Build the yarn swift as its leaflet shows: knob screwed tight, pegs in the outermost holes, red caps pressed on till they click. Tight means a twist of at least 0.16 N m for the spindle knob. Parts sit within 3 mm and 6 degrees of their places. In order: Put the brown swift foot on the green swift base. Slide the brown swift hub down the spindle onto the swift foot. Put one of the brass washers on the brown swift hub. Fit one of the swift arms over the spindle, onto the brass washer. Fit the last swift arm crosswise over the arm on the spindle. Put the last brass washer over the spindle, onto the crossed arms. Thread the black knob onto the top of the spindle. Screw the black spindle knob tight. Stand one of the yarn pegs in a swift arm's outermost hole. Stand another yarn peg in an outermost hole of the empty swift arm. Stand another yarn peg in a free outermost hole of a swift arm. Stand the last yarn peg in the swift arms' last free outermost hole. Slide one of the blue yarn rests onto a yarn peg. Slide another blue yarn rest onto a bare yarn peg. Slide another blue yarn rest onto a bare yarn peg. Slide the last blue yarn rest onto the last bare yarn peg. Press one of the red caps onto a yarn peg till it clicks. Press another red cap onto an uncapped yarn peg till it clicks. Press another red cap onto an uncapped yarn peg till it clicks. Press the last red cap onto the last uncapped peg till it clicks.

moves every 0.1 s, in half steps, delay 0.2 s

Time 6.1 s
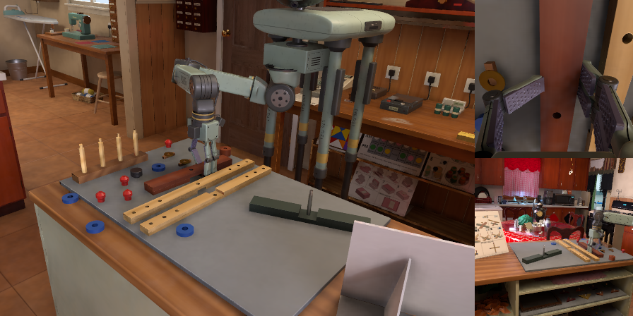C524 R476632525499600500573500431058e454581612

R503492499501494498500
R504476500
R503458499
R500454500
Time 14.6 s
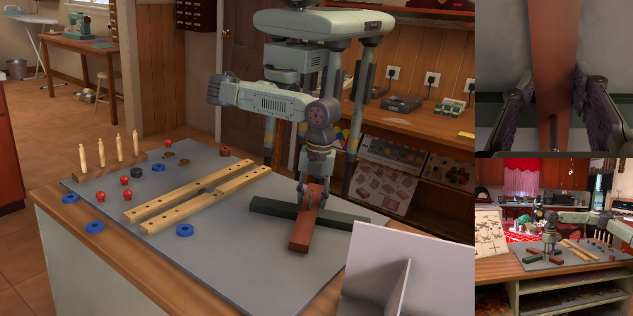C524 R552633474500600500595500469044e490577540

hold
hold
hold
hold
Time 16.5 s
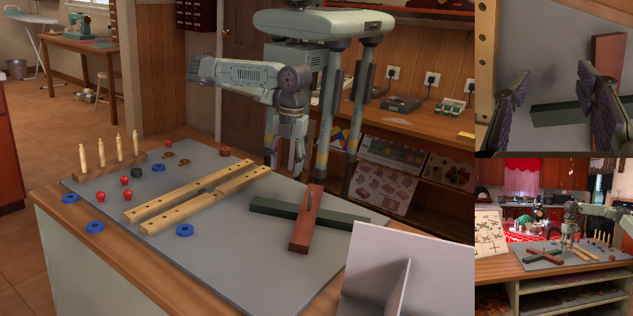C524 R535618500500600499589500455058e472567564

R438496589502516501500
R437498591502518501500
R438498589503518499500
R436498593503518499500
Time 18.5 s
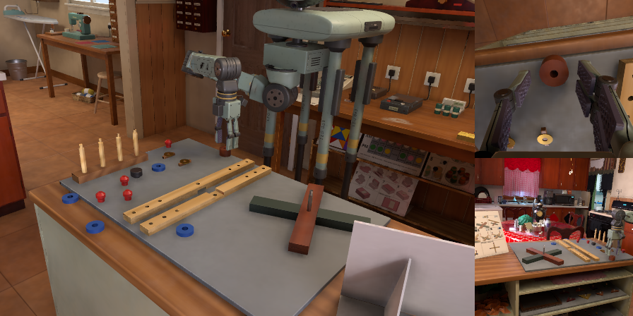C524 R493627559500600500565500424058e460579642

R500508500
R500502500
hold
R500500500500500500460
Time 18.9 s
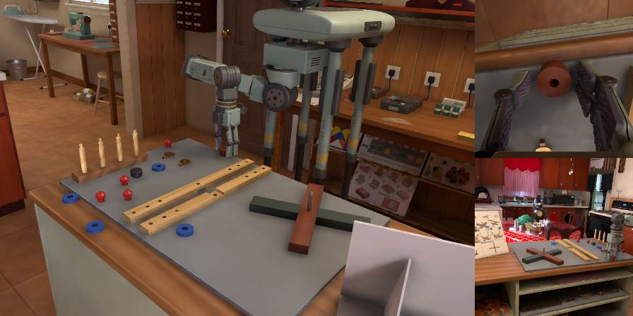C524 R493632559500600500565500424058e460582642

R500500500500500500460
R500500500500500500460
R500500500500500500460
R500500500500500500460
R500500500500500500463
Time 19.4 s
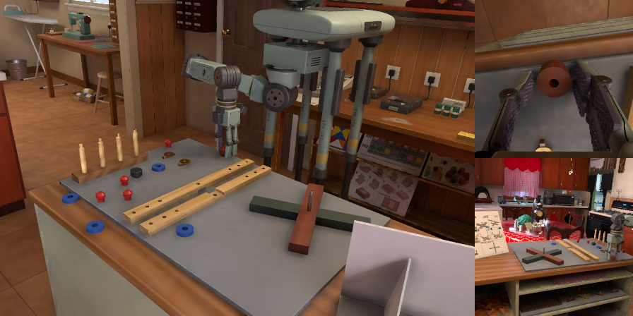C524 R493633559500600500565500424046e460582642

hold
hold
hold
hold
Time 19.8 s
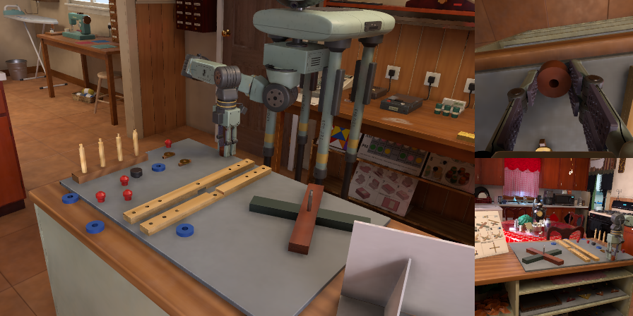C524 R493633559500600500565500424036e460582642

R502486496
R506472491
R515464474
R525462454
R536464433
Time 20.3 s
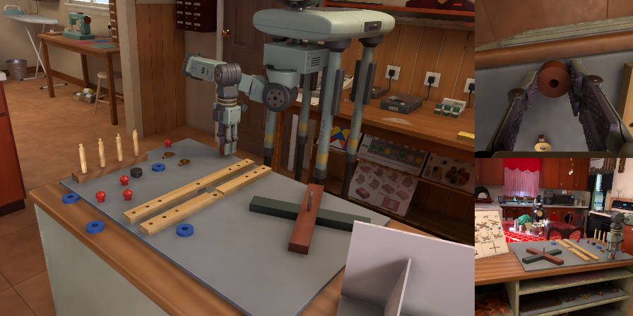C524 R494629558500600500565500424036e460580641

R546468419e492452397
R551474413e500454390
R551476411e507462388
R553478407e513466389
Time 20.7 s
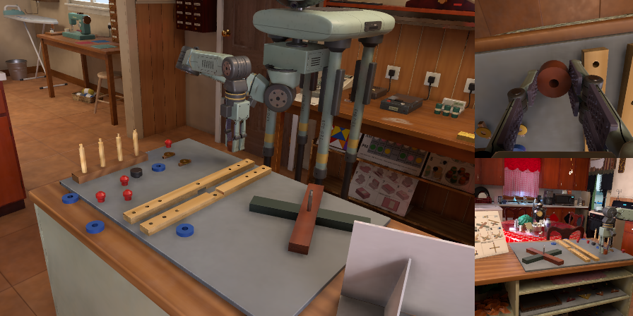C524 R501622545500600501565501424036e457571623

R553480407e519478389
R553482407e517506384
R554482405e526510383
R554482405
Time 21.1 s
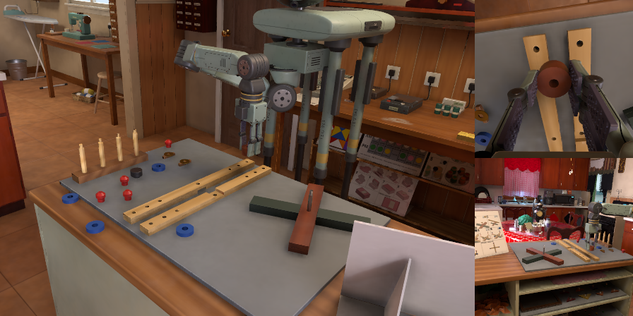C524 R513617525500600501565501424036e460563597

R553482407
R553482407
R553482407
R554480405
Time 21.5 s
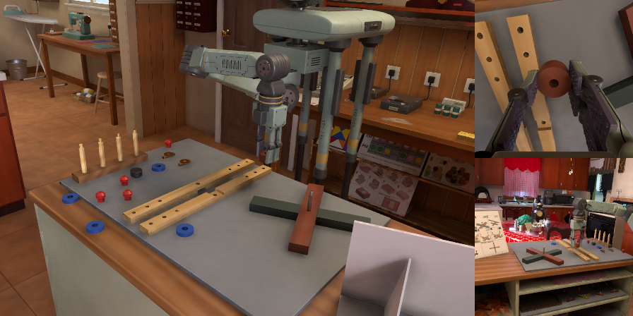C524 R525612504500600501565501424036e468563573

R552482404
R552486404
R551488406
R545496417
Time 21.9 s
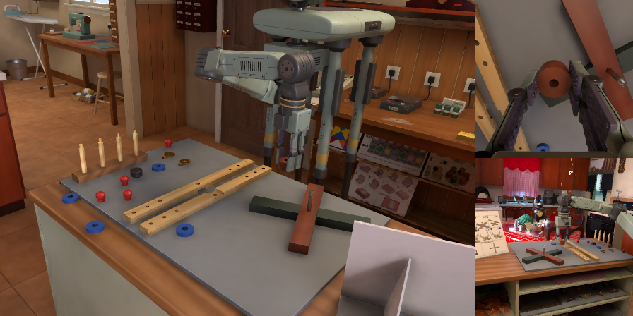C524 R536608484500600501565501424036e482562554

R537504431
R523514453
R510518476
R501512492
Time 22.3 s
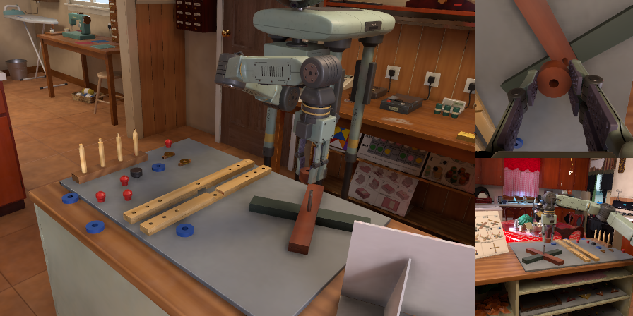C524 R547607466500600501565501424036e499563539

R499504497
hold
hold
R500504500
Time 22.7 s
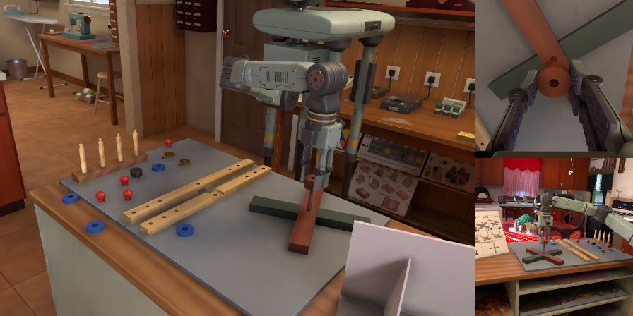C524 R548610462500600500565500424036e501565538

R500510500
R500520500
R500526500
R500522500
R500514500
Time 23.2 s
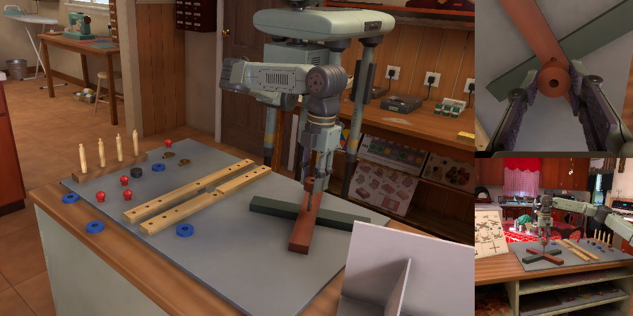C524 R548612462500600500565500424036e500566537

hold
hold
hold
R500516500
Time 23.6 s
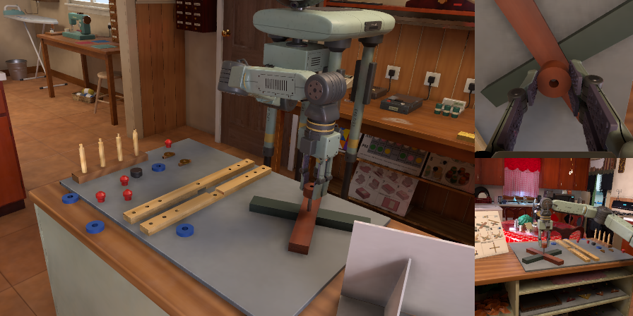C524 R548615462500600500565500424036e500567537

R500532500
R498544499
R498544499
R500534500
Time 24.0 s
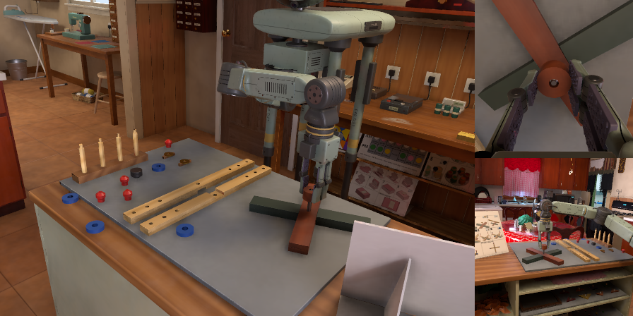C524 R548619462500600500565500424036e499569537

R500520500500500500517
R500510500
hold
hold
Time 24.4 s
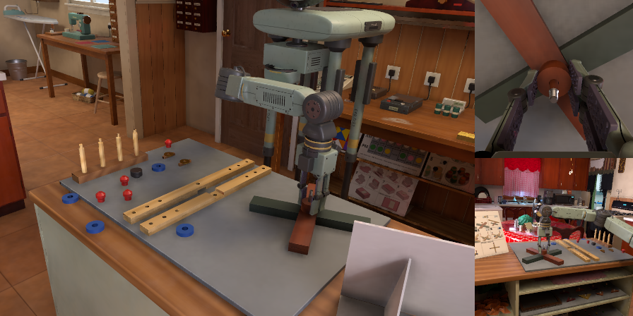C524 R548626462500600500565500424037e497572537

hold
hold
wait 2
R500480500
R499460502
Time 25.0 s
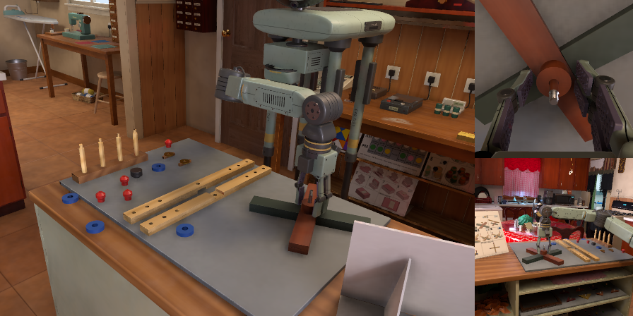C524 R548627462500600500565500424054e497573537

R498446504
R496440505500500500497
R490442509
R483444515
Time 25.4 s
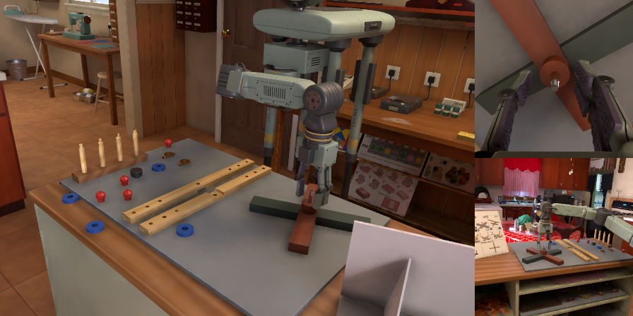C524 R548619463500600500565500424054e498569537

R475450520
R468458526
R460464534
R456468538
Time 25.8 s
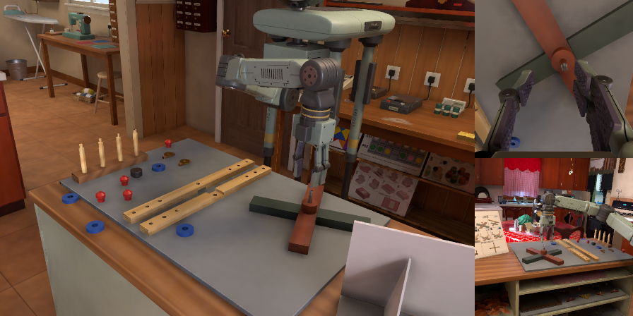C524 R544607466500600500565500424051e497564541

R450472544
R443478550
R434484555e447486561
R430488560e447488567
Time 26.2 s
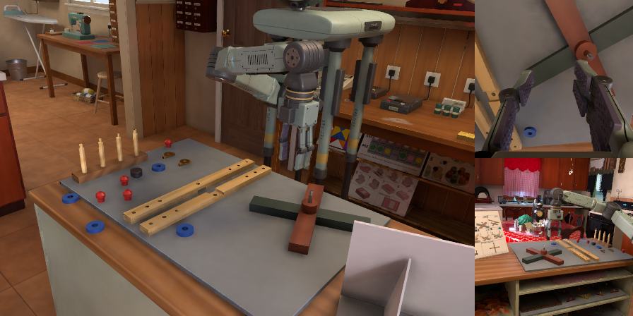C524 R535600474500600500565500424051e489560549

R427494563
R423500566
R421504567
R417506570
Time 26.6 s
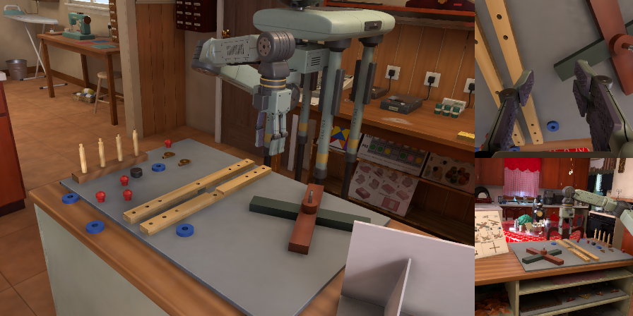C524 R520597487500600499565500424051e476558564

R417510570
R420512569
R420516569
R417518570
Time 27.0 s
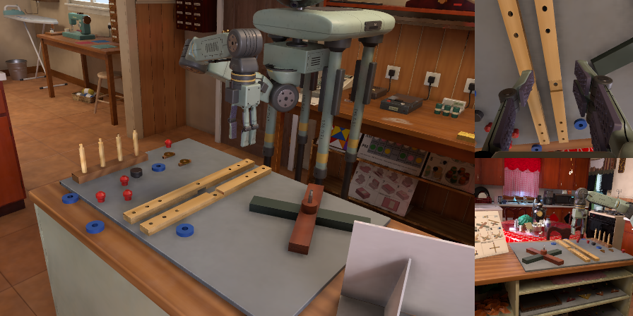C524 R502598503500600499565500424051e465561582

R421520567
R423522568e483522584
R420524569e489518586
R421524567e501500587
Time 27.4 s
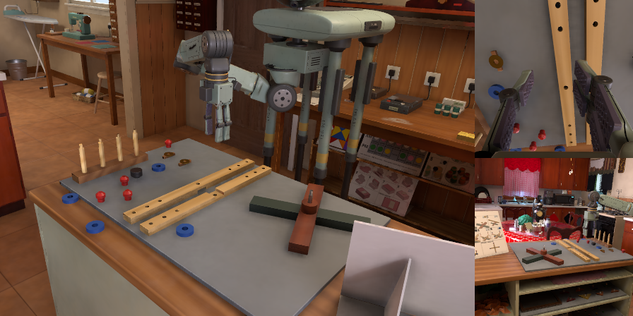C524 R484602518500600499565500424051e459567601

R421526567e506500587
R423526566e503516577
R423532568e503524572
R423536566e514504573
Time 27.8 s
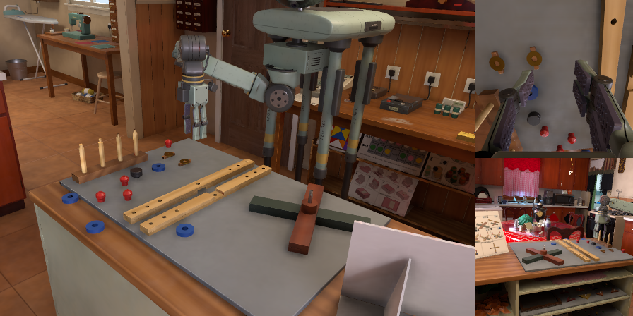C524 R467607533500600500565500424051e458569620

R434536557e516498561
R446536547e510512545
R467532528e502520527
R484526513e500514515
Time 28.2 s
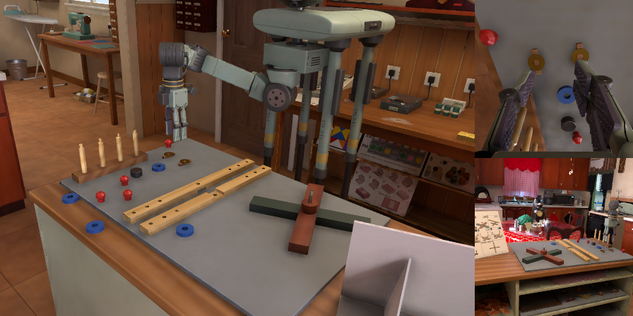C524 R451615547500600500565500424051e460571635

R496514505
hold
hold
R501518498
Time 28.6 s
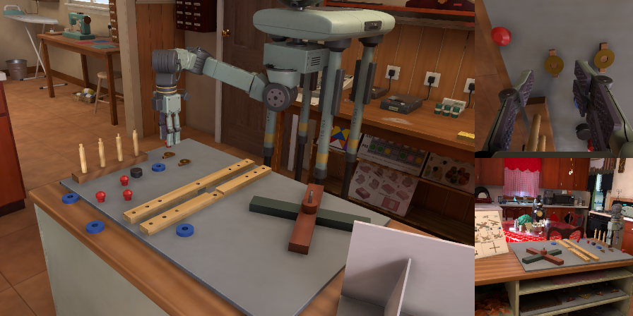C524 R446620551500600500565500424051e460574639

R500538500
R498548499
R500548500
R500534500
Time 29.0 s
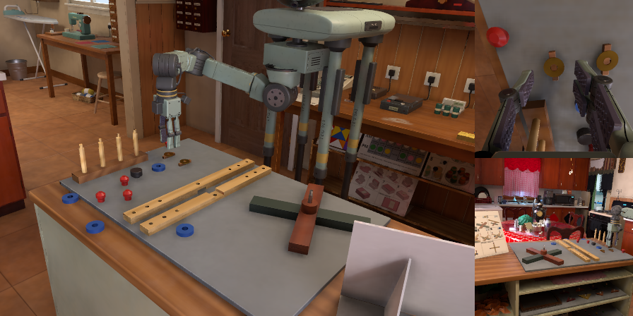C524 R446625551500600500565500424051e460576639

R500518500
R500508500
hold
hold
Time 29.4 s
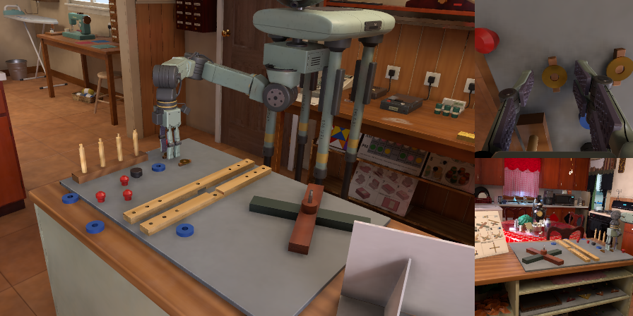C524 R446632551500600500565500424051e459580640

hold
R500498500500500500460
R500498500500500500460
R500500500500500500460
R500500500500500500460
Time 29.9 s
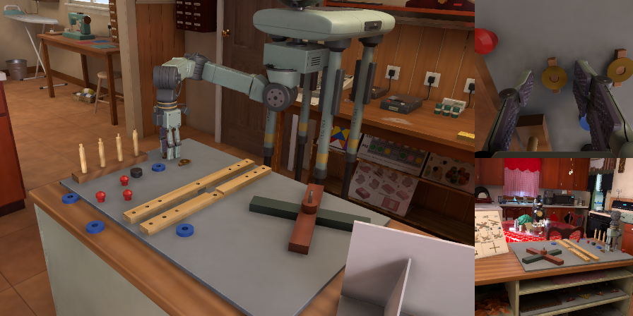C524 R446632551500600500565500424049e459580640

R500500500500500500466
hold
hold
hold
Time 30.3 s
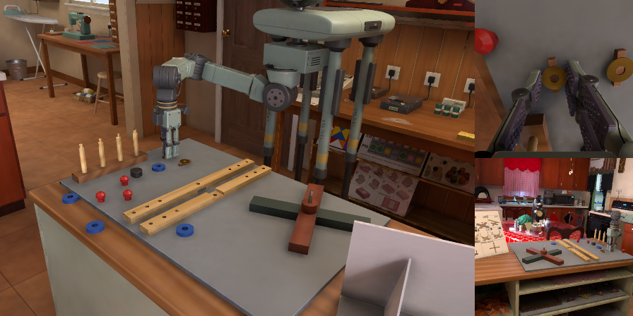C524 R446632551500600500565500424030e459580640

hold
hold
R503486497
R509472493
R524466479
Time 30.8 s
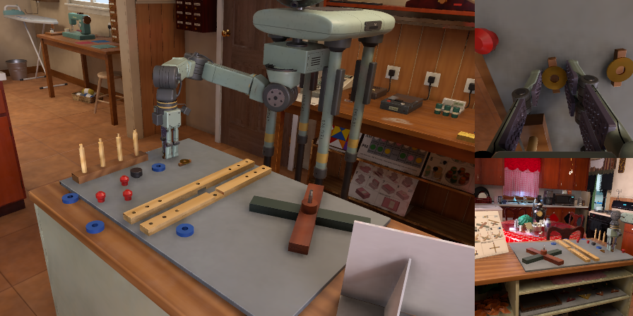C524 R446632551500600500565500424029e459580640

R540466466
R557468450
R568472439
R577478432
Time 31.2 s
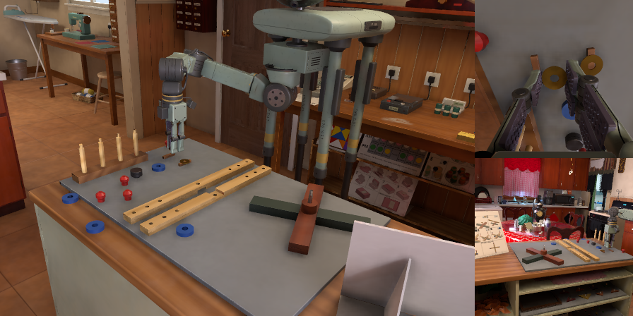C524 R453625545499600500565501424029e459576636

R580482431
R583484428
R583486430
R583486430
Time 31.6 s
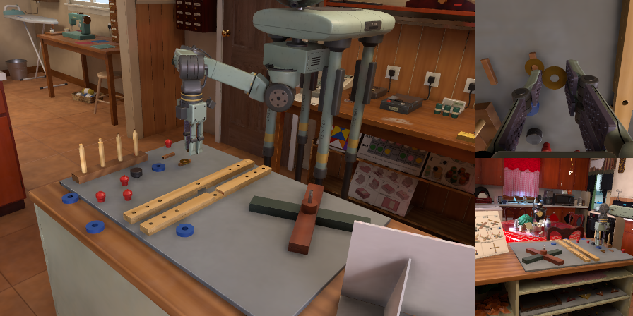C524 R470620530499600501565501424029e457571621

R580486431e512478417
R583486430e518478414
R581486429e522480414
R580486431e527484414
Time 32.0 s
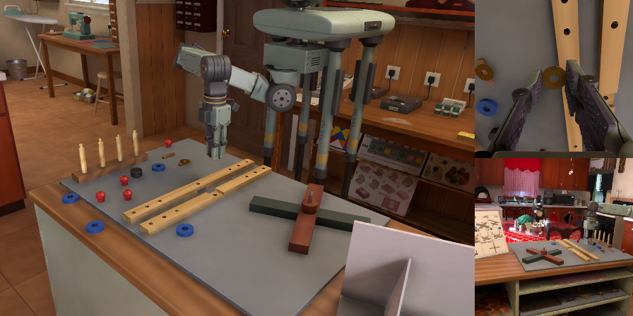C524 R488617515499600501565501424029e459566602

R583486430e527502407
R583486430e528518404
R580488431
R580488431
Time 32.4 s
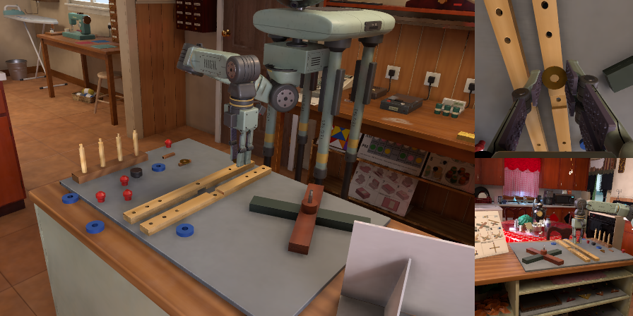C524 R506614499500600501565501424029e464563582

R580486431
R581486429
R578488430
R580490431
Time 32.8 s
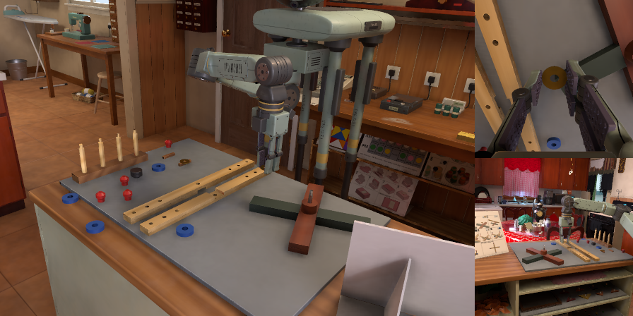C524 R524611484500600501565501424029e475564561

R580494431
R568500439
R555508449
R535514467
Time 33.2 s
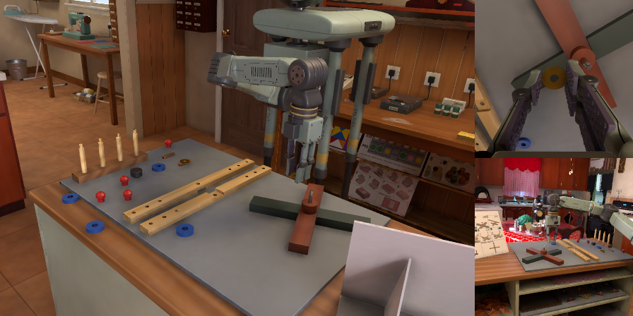C524 R541609469500600501565501424029e491563545

R518518483
R505512493
hold
hold
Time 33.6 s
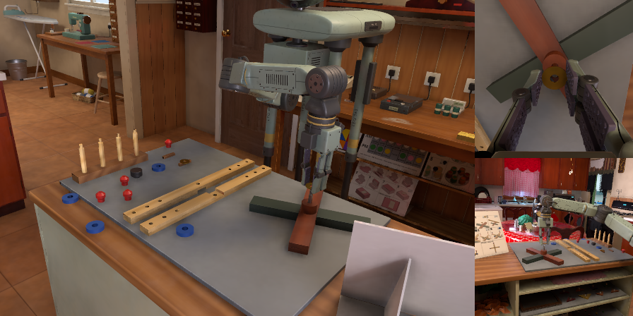C524 R548612463500600500565501424029e500566538

hold
R500504500
R500510500
R498518499
R497524501
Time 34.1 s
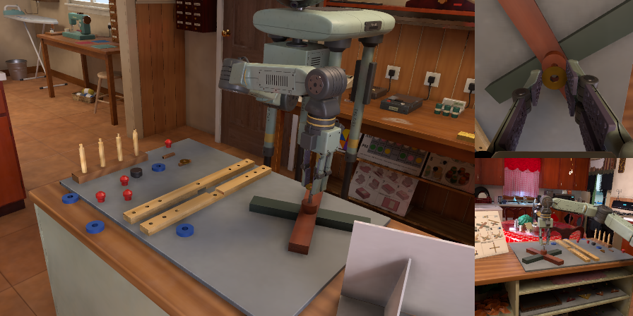C524 R548612463500600500565500424029e500566537

R499520502
R500512500
R500506500
hold
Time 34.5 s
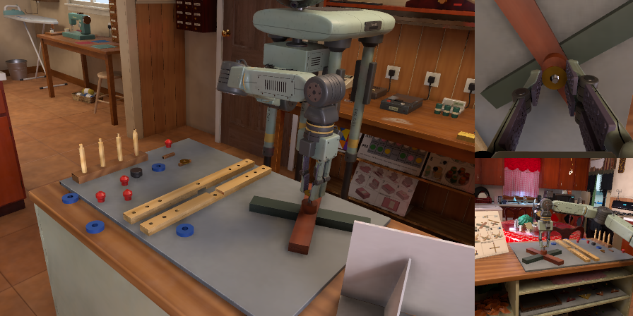C524 R548617463500600500565500424029e499568537

hold
hold
R500512500
R500522500
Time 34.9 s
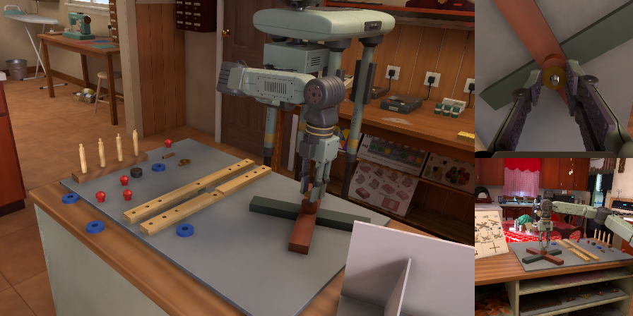C524 R548618463500600500565500424029e499568537

R500522500
R500514500500500500516
R500508500
hold
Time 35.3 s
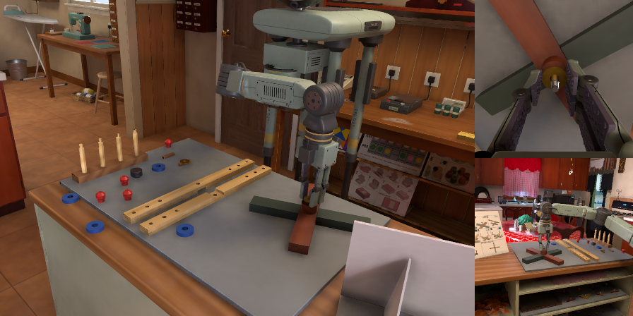C524 R548621463500600500565500424029e498570537

hold
hold
hold
hold
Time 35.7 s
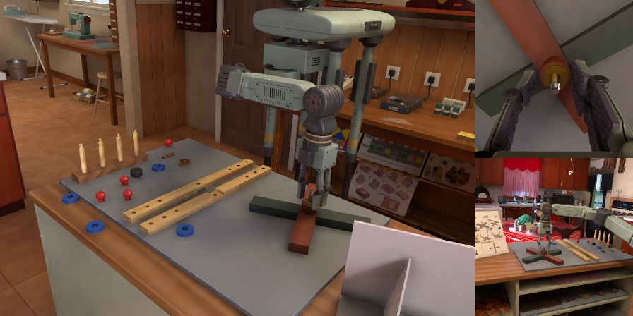C524 R548622463500600500565500424045e498570537

hold
R500480500
R499458502500500500507
R493440506
R486436507
R475436514500498500500
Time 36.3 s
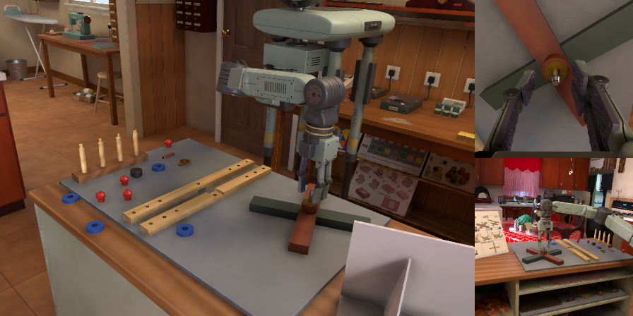C524 R548616463500600500565500424047e499568537

R466442519500496500500
R457452526500496500500
R451464530500496500500
R441476534500496500500
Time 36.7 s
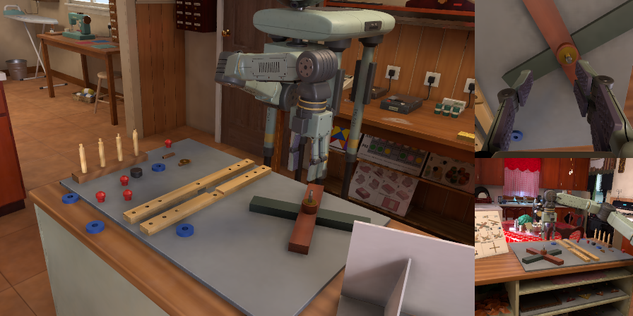C524 R542603466500600500566500425052e497562541

R432486539500496500500
R427500542502496501500e449494551
R422514544502494501500
R418530547
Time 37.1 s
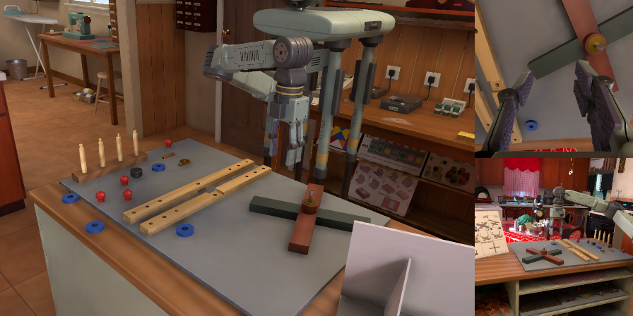C524 R528598474500600499569499427052e487559550

R418544549501494498500
R418554549503494499500
R418560547502494501500
R431562541500494500500
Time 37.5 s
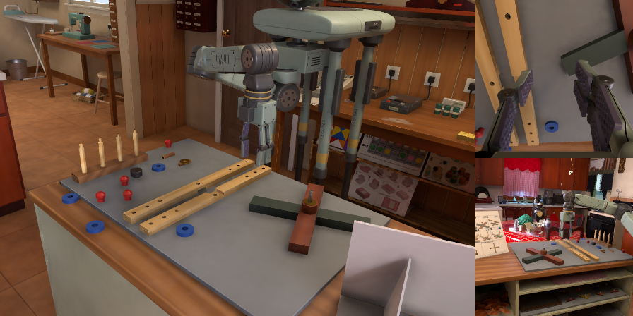C524 R511605485500600499572499431052e474562563

R446558532500496500500
R466546519502498501500
R485530509502498501500
R495514502
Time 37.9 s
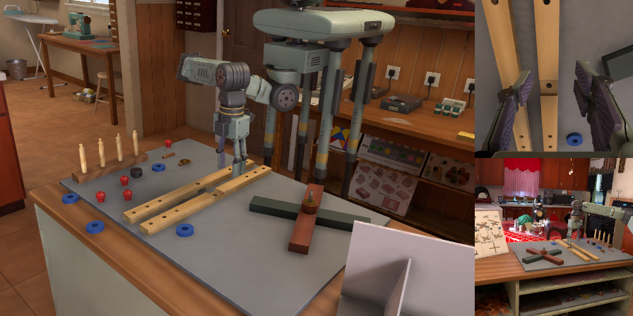C524 R497618493500600499574499433052e464570576

R497506501
hold
hold
R500518500
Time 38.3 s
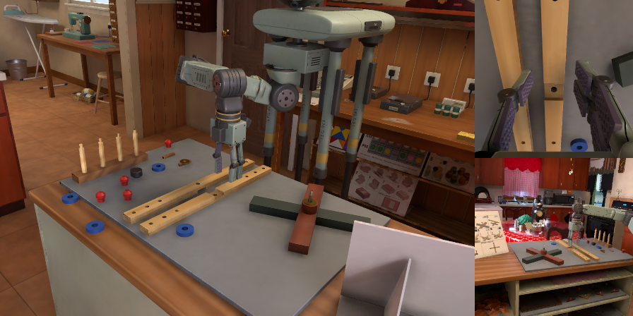C524 R496621494500600500575500434052e463572577

R500538500
R500548500
R500546500
R502534501
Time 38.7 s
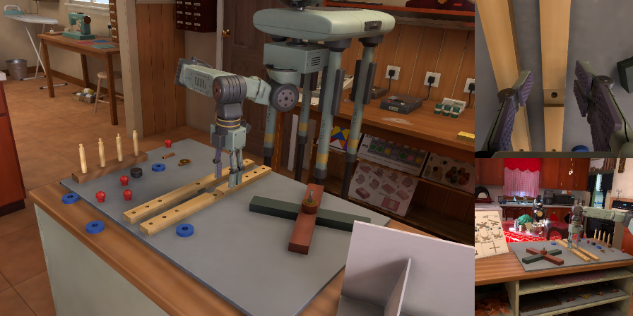C524 R496627494500600500575500434052e462574577

R500518500
hold
hold
R501500498500500500460
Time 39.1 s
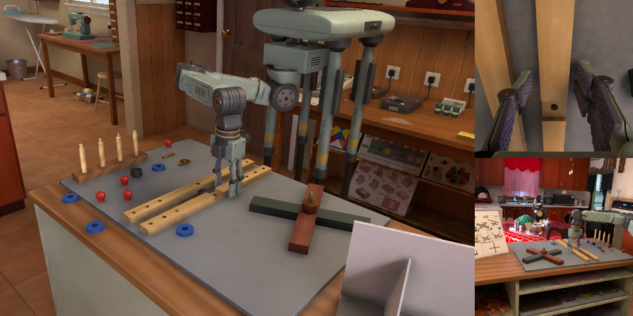C524 R496633494500600500575500434052e461577577

R500500500500500500460
R500500500500500500460
R500500500500500500460
R500500500500500500463
